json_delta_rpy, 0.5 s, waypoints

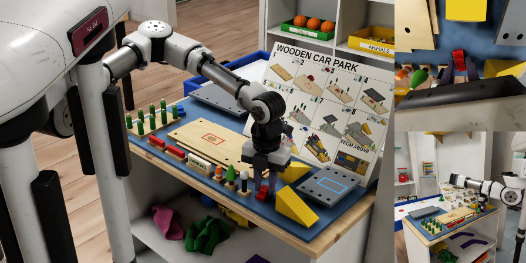R 391 -444 41, 0 0 -100, -37 -93 0, 26. Base. Camera -598 -461 757, 86 16 -49, 16 -99 -4

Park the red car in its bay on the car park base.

{"arm": {"position": {"x": 0.0, "y": 0.1, "z": 15.0}, "rotation": {"roll": 0.0, "pitch": 0.0, "yaw": -2.5}, "grip": 0.00}}
